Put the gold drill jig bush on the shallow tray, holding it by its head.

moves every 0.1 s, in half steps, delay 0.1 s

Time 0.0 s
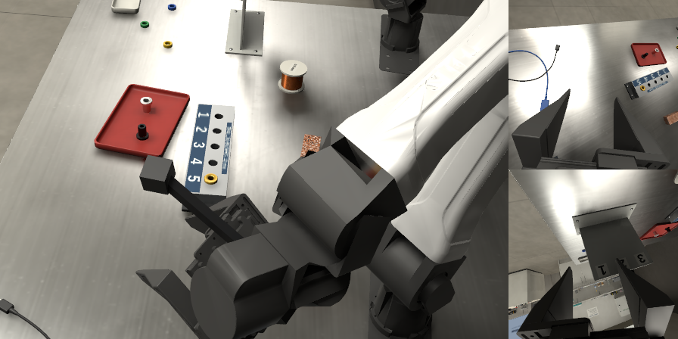C543 R515623516433572482513487402075 L487626352447571546560493580075

hold
L504496504494506504500
L508488512484518508500
L516484522472532514500
L526482530460548520495
L530478538450560526500
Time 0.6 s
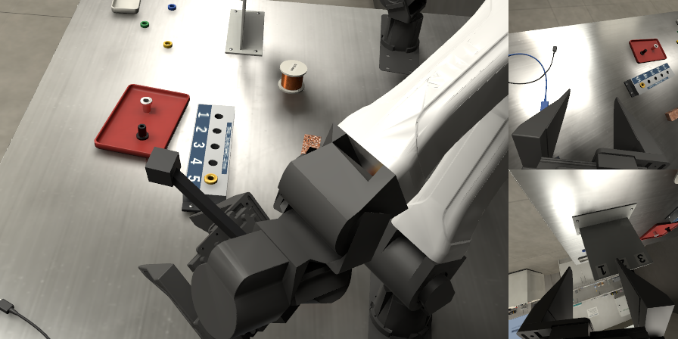C543 R515623516433572482513487402075 L488625355449572546568501574070

L534478542442570530500
L536480546436576532500
L536480544434578532495
L534480542432576534500
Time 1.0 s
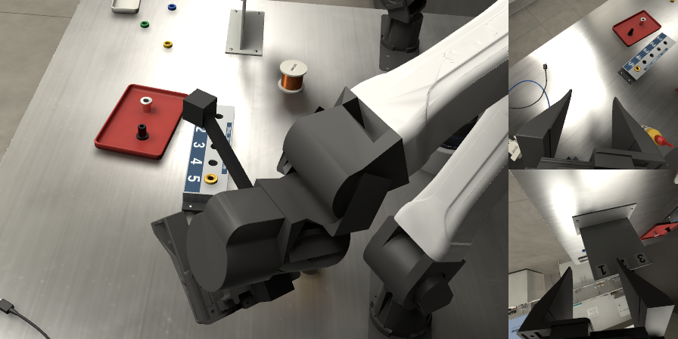C543 R515623516433572482513487402075 L492622362452576544585528545065

L532484538432574534500
L530486536432574534500
L526490532432572536495
L518492530432570538500
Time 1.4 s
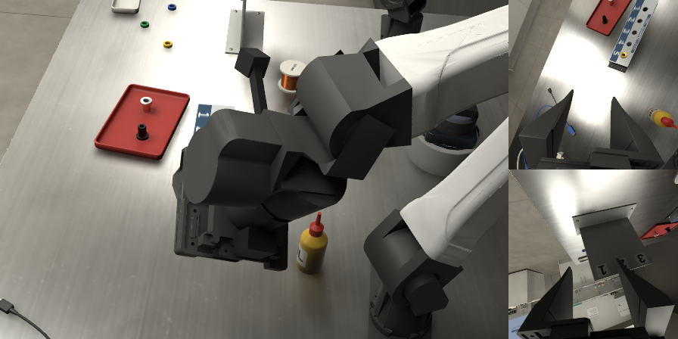C543 R515623516433572482513487402075 L497620370454580538587549501060

L510492530432568540497
L506494532432566542500
L500492532432566544497
L498498532432564544500
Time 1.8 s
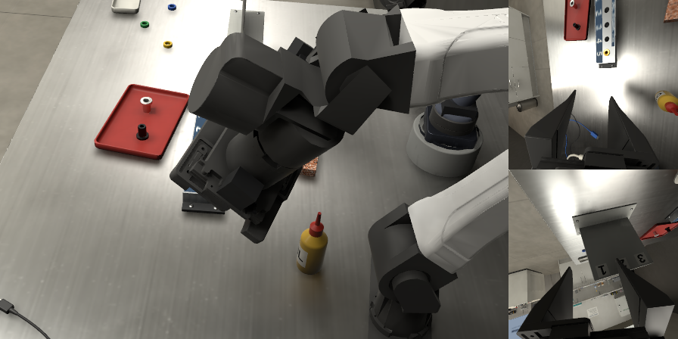C543 R515623516433572482513487402075 L501620378454583532571556457054

L498506532432564540500
L498508536434566540500
L496508538434566540495
L492504540436568542500
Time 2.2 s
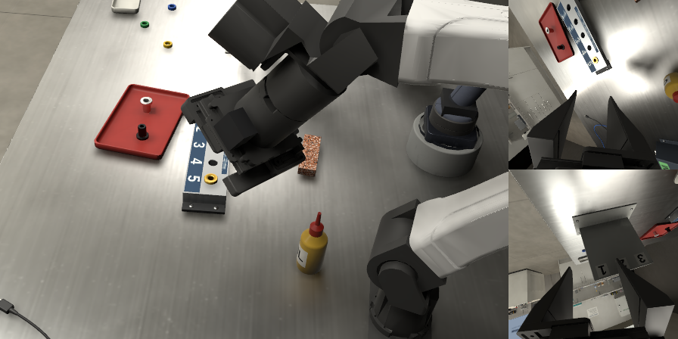C543 R515623516433572482513487402075 L505623386452584525540547421049

L488502542440570544500
L484510534442572542500
L482526526442572538497
L480536518444568534500
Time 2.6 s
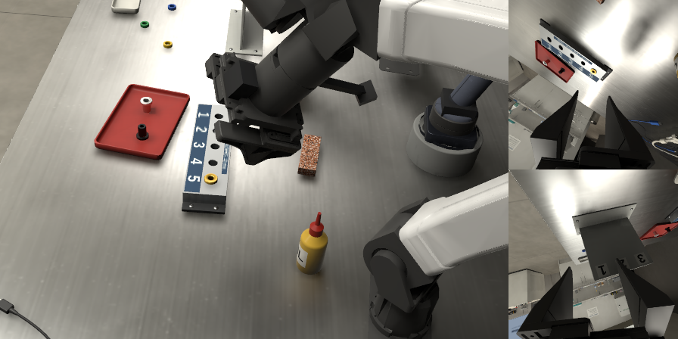C543 R515623516433572482513487402075 L506626392448583521502526403046

L478540514450562530500
L480540508458552524500
L484536502468540518500
L488526500478528512500
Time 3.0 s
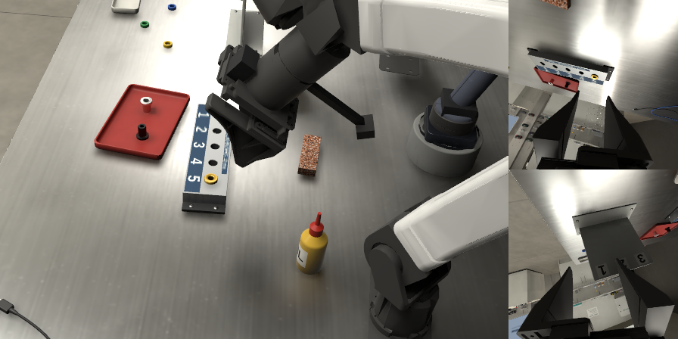C543 R515623516433572482513487402075 L505631395445581519474505403046

L494518500486516508500
L496510500
L498502500496504504500
L498500498
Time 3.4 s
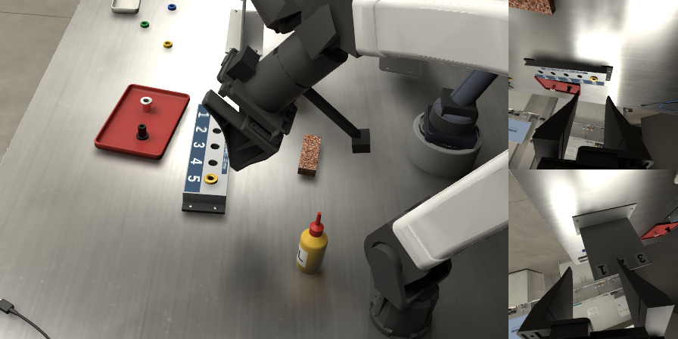C543 R515623516433572482513487402075 L504632395444580519468500405046

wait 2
L484514506500502504496
L470530512498502504491
L456548516498502506500
L450562516494502504497
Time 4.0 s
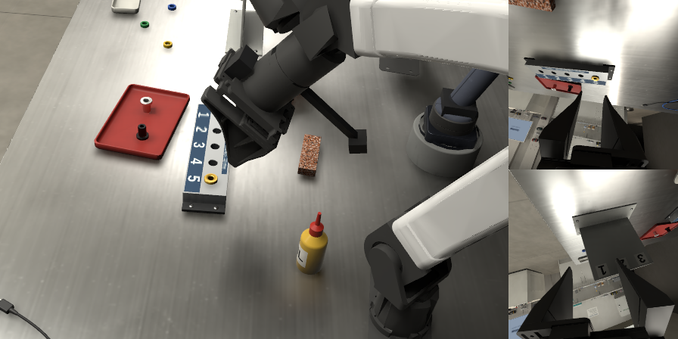C543 R515623516433572482513487402075 L502634396443580518469499405037

L456560512494502502500
L464548510496502500500
L476534506498502500500
L488524502498502500500
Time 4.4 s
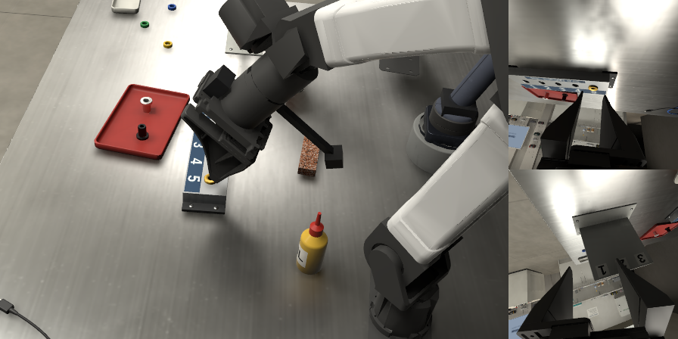C543 R515623516433572482513487402075 L497642397443581515469496405034

L496512502
L498504502500502500500
L498500502
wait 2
L484502510502502502496
L474502516504502504495
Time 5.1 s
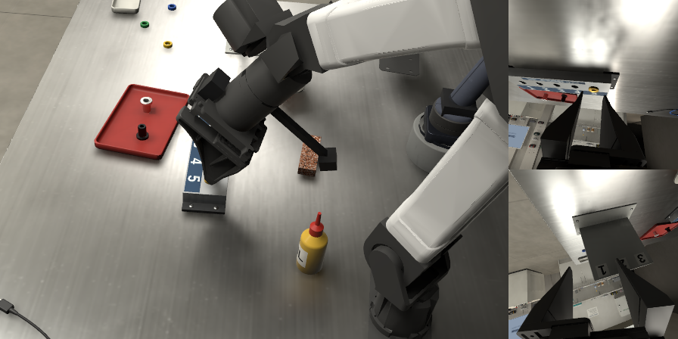C543 R515623516433572482513487402075 L496643397443581515469496405034

L470506516
L474506514502500502500
L488510506500500498500
L500514500496500496497
